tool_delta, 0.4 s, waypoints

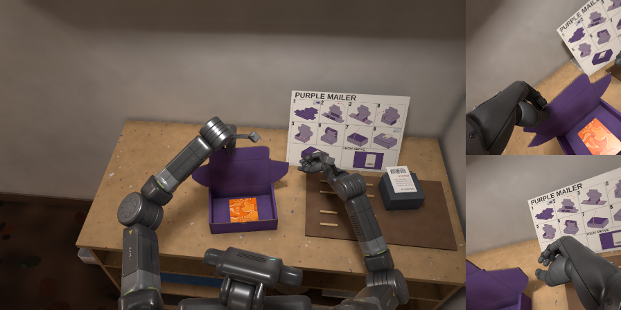R 189 1070 817, -75 57 32, 39 1 92, 12, tips 15 34 125, 21 60 125, 4 61 125, -12 61 122, -28 62 109. L -54 965 807, 0 100 0, -12 0 -99, 0, tips 15 -41 125, 21 -55 126, 4 -53 124, -12 -50 122, -28 -51 109. Base. Camera 1241, -4 77 63, 100 5 0

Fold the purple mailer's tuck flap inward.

R501500500499500499501t500500500i500501500m500500500r500500500l500500500 L500510502535499500500t501486495i499509497m500501499r500502499l500500500 B500500500
